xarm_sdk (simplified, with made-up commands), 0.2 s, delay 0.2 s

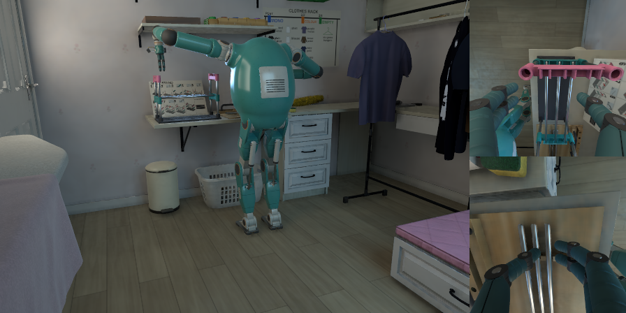R 329 -258 816, 14 0 -99, -99 -1 -14, 21, tips 0 -20 145, 12 18 146, -12 19 146. L 302 573 1102, -1 -2 -100, 100 -3 -1, 92, tips 0 55 145, 12 -54 147, -12 -54 147. Base. Camera -1999 881 1067, 92 -32 -24, -34 -94 -2
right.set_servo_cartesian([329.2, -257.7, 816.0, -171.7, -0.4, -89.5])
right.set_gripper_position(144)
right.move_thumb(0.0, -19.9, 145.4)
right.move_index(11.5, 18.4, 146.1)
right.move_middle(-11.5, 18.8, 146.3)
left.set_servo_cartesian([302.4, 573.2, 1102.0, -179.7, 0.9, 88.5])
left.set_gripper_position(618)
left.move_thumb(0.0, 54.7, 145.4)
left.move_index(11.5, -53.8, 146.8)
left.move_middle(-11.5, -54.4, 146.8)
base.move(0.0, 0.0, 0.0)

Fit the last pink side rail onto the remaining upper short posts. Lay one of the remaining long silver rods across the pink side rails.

right.set_servo_cartesian([329.2, -257.7, 815.9, -171.7, -0.4, -89.5])
right.set_gripper_position(149)
right.move_thumb(0.0, -20.2, 145.5)
right.move_index(11.5, 18.8, 146.3)
right.move_middle(-11.5, 19.3, 146.4)
left.set_servo_cartesian([307.9, 476.8, 1105.0, -180.9, 0.8, 89.0])
left.set_gripper_position(456)
left.move_thumb(0.0, 46.2, 145.4)
left.move_index(11.5, -35.7, 146.8)
left.move_middle(-11.5, -36.1, 146.8)
base.move(-0.2, 0.2, 0.0)
